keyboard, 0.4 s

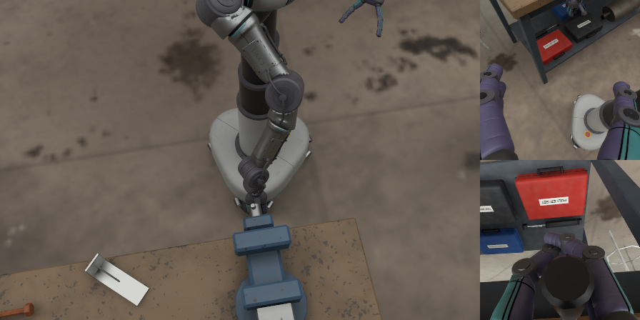R 13 1336 452, 7 94 -33, 99 -1 15, 0, tips 0 5 92, 8 -6 94, -8 -6 94. L 273 1040 843, -38 57 -73, -86 8 51, 83, tips 0 50 96, 8 -49 97, -8 -49 97. Camera 2137, -2 91 42, 100 3 0

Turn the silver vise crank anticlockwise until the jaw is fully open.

R> a83 r46 s13
